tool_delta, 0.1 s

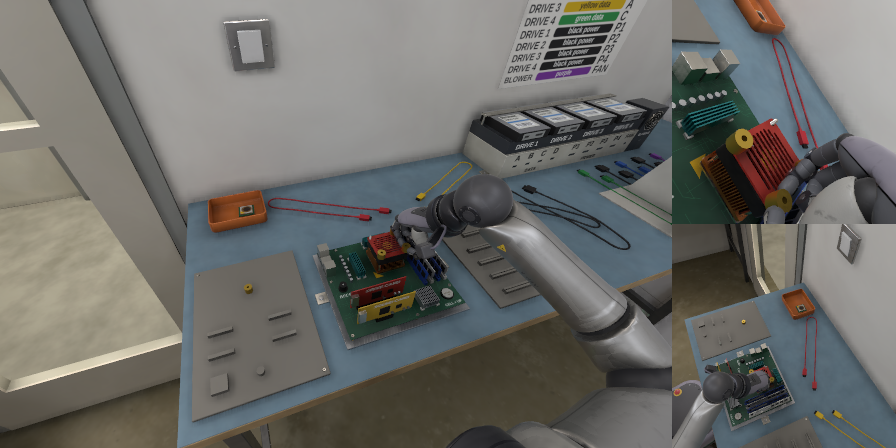R 132 417 390, 0 100 0, -50 0 87, 4, tips 15 27 89, 15 50 91, 6 37 60, -8 34 54. Base. Head -30 42. Camera 474, 0 67 74, 100 0 0

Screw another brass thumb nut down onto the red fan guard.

R499499500500499542496t501507498i501493498m500500497r500500498 B500500500 E499500
